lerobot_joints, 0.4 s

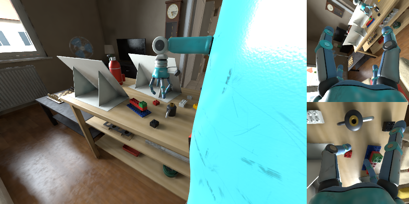R joints 4 72 -7 100 77 -91 -24, 338 -522 113, -6 9 -99, 80 60 1, 47, tips 0 -30 123, 90 0 114, 0 30 123, -95 0 110. L joints 26 48 17 101 -60 92 -150, 421 310 407, 13 -96 -26, -96 -7 -26, 126, tips 0 73 123, 73 0 123, 0 -73 123, -73 0 123. Torso joints 482. Base. Head -60 30. Camera 122 -78 340, 44 -75 -50, -86 -51 0
{"right_j1.pos": 3.6, "right_j2.pos": 71.6, "right_j3.pos": -6.9, "right_j4.pos": 99.9, "right_j5.pos": 77.0, "right_j6.pos": -91.3, "right_j7.pos": -23.9, "right_grip.pos": 37, "right_thumb_x.pos": 0.0, "right_thumb_y.pos": -29.8, "right_thumb_z.pos": 122.7, "right_index_x.pos": 90.2, "right_index_y.pos": 0.0, "right_index_z.pos": 113.7, "right_middle_x.pos": 0.0, "right_middle_y.pos": 30.4, "right_middle_z.pos": 123.4, "right_ring_x.pos": -94.9, "right_ring_y.pos": 0.0, "right_ring_z.pos": 109.8, "left_j1.pos": 26.1, "left_j2.pos": 48.2, "left_j3.pos": 17.4, "left_j4.pos": 100.5, "left_j5.pos": -59.8, "left_j6.pos": 91.8, "left_j7.pos": -150.0, "left_grip.pos": 100, "left_thumb_x.pos": 0.0, "left_thumb_y.pos": 72.7, "left_thumb_z.pos": 123.1, "left_index_x.pos": 72.8, "left_index_y.pos": 0.0, "left_index_z.pos": 123.1, "left_middle_x.pos": 0.0, "left_middle_y.pos": -72.8, "left_middle_z.pos": 123.1, "left_ring_x.pos": -72.8, "left_ring_y.pos": 0.0, "left_ring_z.pos": 123.1, "t1.pos": 481.9, "forward.pos": 0.0, "left.pos": 0.0, "turn_left.pos": 0.0, "pan.pos": -59.7, "tilt.pos": 30.2}

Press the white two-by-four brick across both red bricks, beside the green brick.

{"right_j1.pos": -21.6, "right_j2.pos": 73.6, "right_j3.pos": 14.5, "right_j4.pos": 99.0, "right_j5.pos": 82.5, "right_j6.pos": -81.5, "right_j7.pos": -15.4, "right_grip.pos": 37, "right_thumb_x.pos": 0.0, "right_thumb_y.pos": -30.0, "right_thumb_z.pos": 122.7, "right_index_x.pos": 94.3, "right_index_y.pos": 0.0, "right_index_z.pos": 110.7, "right_middle_x.pos": 0.0, "right_middle_y.pos": 30.3, "right_middle_z.pos": 123.5, "right_ring_x.pos": -96.3, "right_ring_y.pos": 0.0, "right_ring_z.pos": 108.4, "left_j1.pos": 26.1, "left_j2.pos": 48.2, "left_j3.pos": 17.4, "left_j4.pos": 100.5, "left_j5.pos": -59.8, "left_j6.pos": 91.8, "left_j7.pos": -150.0, "left_grip.pos": 100, "left_thumb_x.pos": 0.0, "left_thumb_y.pos": 72.7, "left_thumb_z.pos": 123.1, "left_index_x.pos": 72.8, "left_index_y.pos": 0.0, "left_index_z.pos": 123.1, "left_middle_x.pos": 0.0, "left_middle_y.pos": -72.8, "left_middle_z.pos": 123.1, "left_ring_x.pos": -72.8, "left_ring_y.pos": 0.0, "left_ring_z.pos": 123.1, "t1.pos": 481.8, "forward.pos": 0.0, "left.pos": 0.0, "turn_left.pos": 0.0, "pan.pos": -59.6, "tilt.pos": 30.2}
